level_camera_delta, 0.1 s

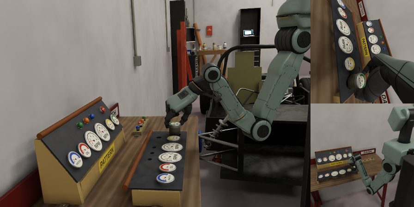R 66 346 1095, -21 89 42, -89 0 -45, 30, tips 20 23 149, 19 90 150, 8 54 75, -13 51 68. Base. Camera 450, -1 23 97, 100 5 0

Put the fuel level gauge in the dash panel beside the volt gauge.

R501502500500500500485t501516498i503484498m500500500r500499501 B500500500
